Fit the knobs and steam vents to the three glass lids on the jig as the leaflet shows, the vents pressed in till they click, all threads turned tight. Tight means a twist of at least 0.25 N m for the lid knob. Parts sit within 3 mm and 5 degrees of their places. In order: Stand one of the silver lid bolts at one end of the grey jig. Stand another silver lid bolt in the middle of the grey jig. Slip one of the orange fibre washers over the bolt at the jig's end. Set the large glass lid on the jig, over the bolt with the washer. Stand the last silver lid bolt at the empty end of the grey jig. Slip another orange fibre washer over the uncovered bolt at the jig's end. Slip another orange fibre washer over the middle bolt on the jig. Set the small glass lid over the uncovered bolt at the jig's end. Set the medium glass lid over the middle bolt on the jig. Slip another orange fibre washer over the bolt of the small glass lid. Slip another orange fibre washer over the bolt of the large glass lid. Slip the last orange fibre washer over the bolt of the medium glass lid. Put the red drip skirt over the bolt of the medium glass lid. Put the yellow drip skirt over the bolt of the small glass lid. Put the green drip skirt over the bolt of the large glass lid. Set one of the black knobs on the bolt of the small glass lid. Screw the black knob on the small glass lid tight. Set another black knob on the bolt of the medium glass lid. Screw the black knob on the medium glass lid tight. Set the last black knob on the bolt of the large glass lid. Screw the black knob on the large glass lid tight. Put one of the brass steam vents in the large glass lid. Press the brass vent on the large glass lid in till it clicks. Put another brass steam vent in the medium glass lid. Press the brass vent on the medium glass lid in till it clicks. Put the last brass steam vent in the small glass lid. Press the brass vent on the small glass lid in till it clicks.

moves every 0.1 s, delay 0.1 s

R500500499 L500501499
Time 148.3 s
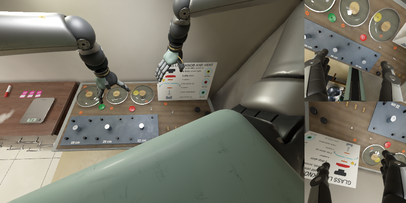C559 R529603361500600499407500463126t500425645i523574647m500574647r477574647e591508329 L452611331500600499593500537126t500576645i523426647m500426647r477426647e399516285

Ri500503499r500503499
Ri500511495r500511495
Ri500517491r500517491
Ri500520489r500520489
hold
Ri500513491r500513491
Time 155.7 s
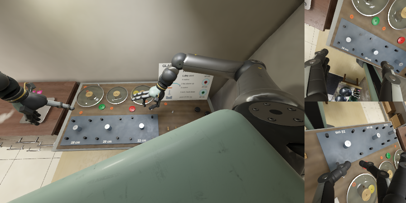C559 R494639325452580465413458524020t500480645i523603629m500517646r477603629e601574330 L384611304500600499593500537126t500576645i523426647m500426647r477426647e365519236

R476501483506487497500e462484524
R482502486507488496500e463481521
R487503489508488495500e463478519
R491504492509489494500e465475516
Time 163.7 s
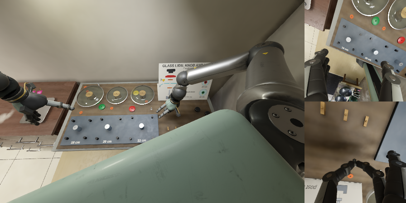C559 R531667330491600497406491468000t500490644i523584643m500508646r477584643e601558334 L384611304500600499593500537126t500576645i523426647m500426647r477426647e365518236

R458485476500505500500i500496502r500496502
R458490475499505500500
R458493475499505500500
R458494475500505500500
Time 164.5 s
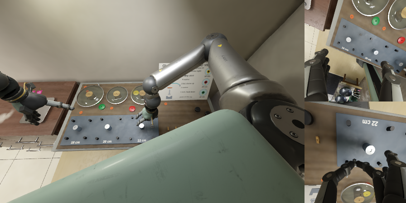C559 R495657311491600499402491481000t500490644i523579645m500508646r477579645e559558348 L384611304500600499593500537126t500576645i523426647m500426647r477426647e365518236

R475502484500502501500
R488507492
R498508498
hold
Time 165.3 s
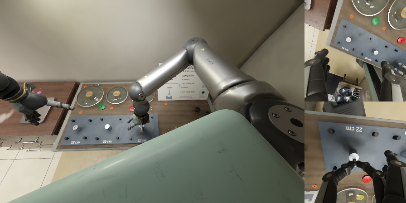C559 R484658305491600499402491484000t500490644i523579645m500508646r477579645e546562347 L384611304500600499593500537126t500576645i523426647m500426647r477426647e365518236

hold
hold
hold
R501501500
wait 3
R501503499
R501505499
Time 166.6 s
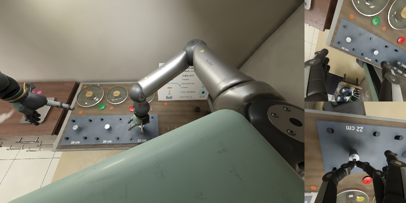C559 R484661305491600499402491484000t500490644i523579645m500508646r477579645e546563347 L384611304500600499593500537126t500576645i523426647m500426647r477426647e365518236

R501503500
hold
R501501499
hold
hold
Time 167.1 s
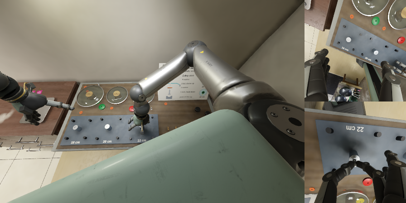C559 R484662305491600498402490483000t500490644i523579645m500508646r477579645e546564347 L384611304500600499593500537126t500576645i523426647m500426647r477426647e365518236

R501501500
R501502500
R500503500
R500503500
R501503500
R501503501
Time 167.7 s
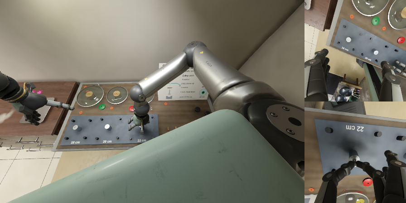C559 R484663306491600498402491483000t500490644i523579645m500508646r477579645e546565347 L384611304500600499593500537126t500576645i523426647m500426647r477426647e365518236

hold
R501502500
R501502499
R501502499
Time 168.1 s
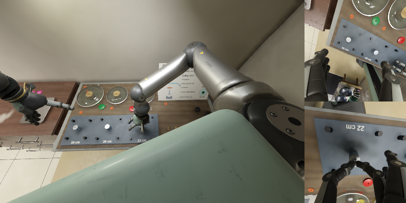C559 R484664306491600498402491483000t500490644i523579645m500508646r477579645e547565347 L384611304500600499593500537126t500576645i523426647m500426647r477426647e365518236

hold
hold
R501501499t500506497i500499500m500490496r500499500
Rt500502499m500497499
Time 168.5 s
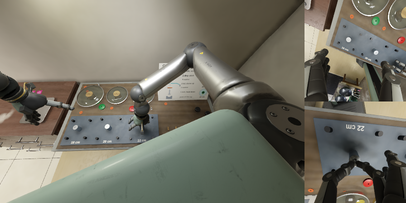C559 R484664306491600498402490483000t500490644i523579645m500508646r477579645e547565347 L384611304500600499593500537126t500576645i523426647m500426647r477426647e365518236

Rt500499500i500501500m500501500r500501500
Ri500501500r500501500
Rt500499500
Rt500499500m500500499
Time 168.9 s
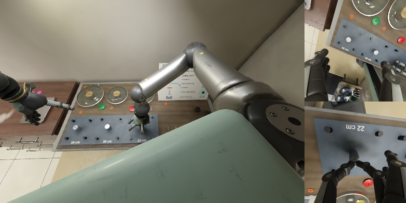C559 R484664306491600498402490483003t500488644i523579645m500509646r477579645e547566347 L384611304500600499593500537126t500576645i523426647m500426647r477426647e365518236

Rt500497500m500503500
Rt500495500m500505500
Rm500504500
Rt500497500i500510494m500503500r500510494
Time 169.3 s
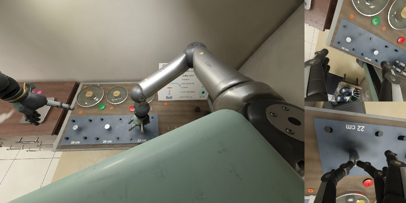C559 R484664306491600498402490483008t500486644i523579645m500511646r477579645e547566347 L384611304500600499593500537126t500576645i523426647m500426647r477426647e365518236

Ri500514492m500502500r500514492
Ri500514492r500514492
Ri500513491r500513491
Ri500510492r500510492
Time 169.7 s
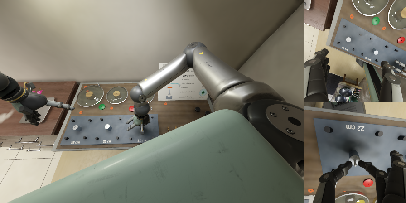C559 R484664306491600498402490483014t500483644i523591638m500515646r477591638e547566347 L384611304500600499593500537126t500576645i523426647m500426647r477426647e365518236

Ri500508493r500508493
R501500499t500497500i500508493m500503500r500508493 L500500499
R501495499 L493498496
R501488500i500504496r500504496 L483497492
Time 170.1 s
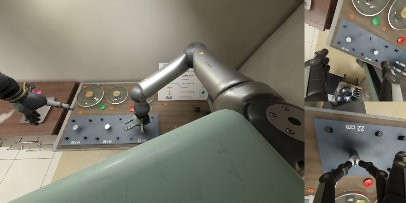C559 R484664306491600498402490483016t500482645i523600632m500516646r477600632e547565347 L383611303500600499593500537126t500576645i523426647m500426647r477426647e365518236

R502483503i500503497r500503497e501482503 L474497487
R505481509500500499500e506482503 L467498484
R512490525i500502498r500502498e523488503 L465500483
R520501540e537491502 L465502484
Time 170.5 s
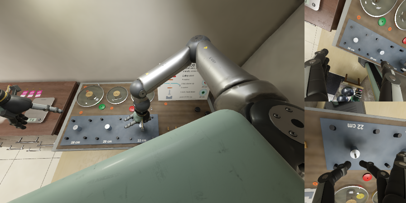C559 R486656309491600498402491483020t500481645i523600631m500518646r477600631e548560348 L371610298501600500593500537126t500576645i523426647m500426647r477426647e363520229

R523509547500499500500 L472503488
R523513548501499500500 L480504491
R522516544 L489503494
R520518540
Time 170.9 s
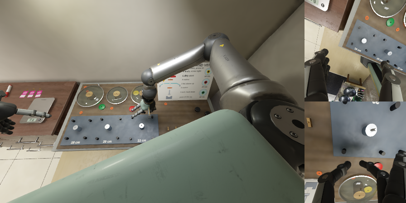C559 R495660329492600498402492482020t500480645i523599632m500518646r477599632e564558348 L359611294501600500593500537126t500576645i523426647m500426647r477426647e361523223

R518519535500499500500
R514519529
R508517516501500500500
R503513505 L501501499
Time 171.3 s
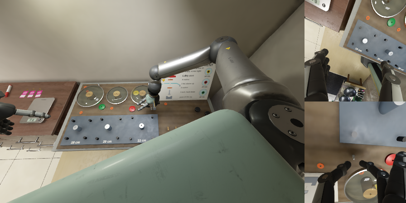C559 R502668343492600498402492482020t500480645i523599632m500518646r477599632e572560346 L359611293500600499593500537126t500576645i523426647m500426647r477426647e361524222

R500507500
hold
hold
hold
hold
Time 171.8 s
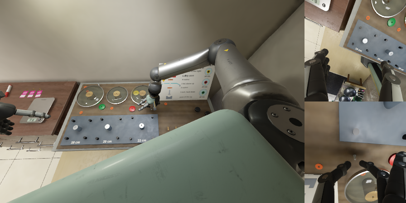C559 R502671344492600499402492482020t500480645i523599632m500518646r477599632e572562346 L359611293500600499593500537126t500576645i523426647m500426647r477426647e361524222

R501505499e497498501
R500509499
R499514499
R499516499
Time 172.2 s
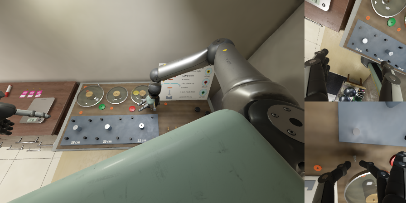C559 R501673344492600499402492482020t500480645i523599632m500518646r477599632e571562346 L359611293500600499593500537126t500576645i523426647m500426647r477426647e361524223

R500515499
R500511499
R500506499
hold
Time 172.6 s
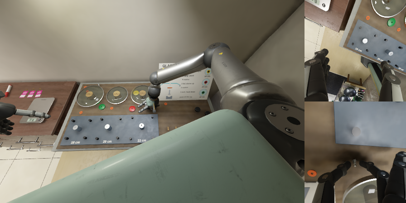C559 R501679343492600499402492482020t500480645i523599632m500518646r477599632e569566346 L359611293500600499593500537126t500576645i523426647m500426647r477426647e361524222

hold
R501501499
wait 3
Rt500503500m500497500
Rt500504500m500496500
hold
Rt500504500m500496500
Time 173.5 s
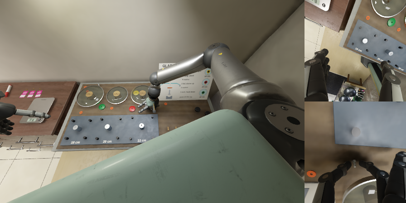C559 R501679343492600499402492482016t500482645i523599632m500516646r477599632e569566346 L359611293500600499593500537126t500576645i523426647m500426647r477426647e361524222

Rt500504500m500496500
Rt500504500m500496500
Rt500504500m500496500
Rt500504500m500496500
